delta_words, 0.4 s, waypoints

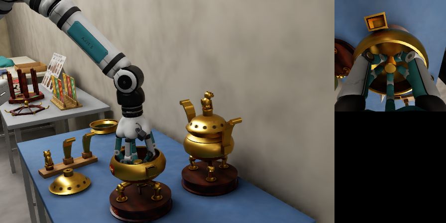R -113 443 995, 2 100 0, -80 1 59, 37, tips 0 -27 147, 26 -8 147, 16 22 146, -16 22 146, -26 -8 147. Base. Camera 587, -2 28 96, 100 6 0

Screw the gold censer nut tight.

R right 0 tipaway 0 close 9t500505500i494502500m497496500r504495500l505501500 B500500500
